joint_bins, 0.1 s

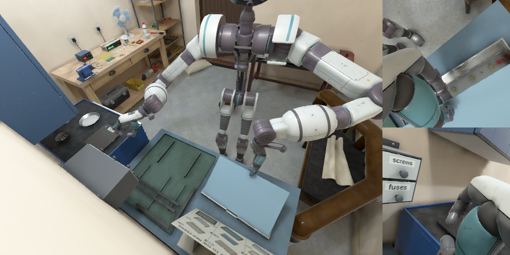R joints 19 50 -12 119 -9 -88 86, 646 -511 280, 48 -24 -84, 39 -81 45, 9, tips 24 38 133, 26 79 136, 9 54 93. L joints 84 54 -97 120 67 -74 -125, 576 195 164, 68 -18 -71, 68 -18 71, 5, tips 23 -50 150, 28 -75 154, 6 -75 152. Torso joints 565. Base. Camera 1038 142 992, -59 -33 -74, -38 92 -10

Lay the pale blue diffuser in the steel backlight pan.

128 128 128 128 128 128 128 18 128 128 128 128 128 128 128 128 128 126 127 127 127 128 127 128 14 128 128 128 128 128 128 128 128 128 128 128 128 128
